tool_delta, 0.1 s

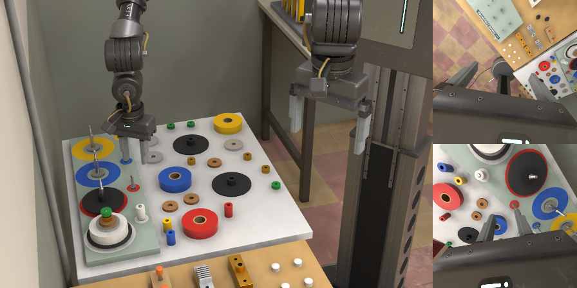R -230 897 1327, -1 100 0, -95 -1 32, 41. L 173 574 904, 0 100 0, -80 0 60, 110. Base. Camera 1041, -1 54 84, 100 3 0

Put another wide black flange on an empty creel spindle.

R472458516501499499500 L501499500 B500500500
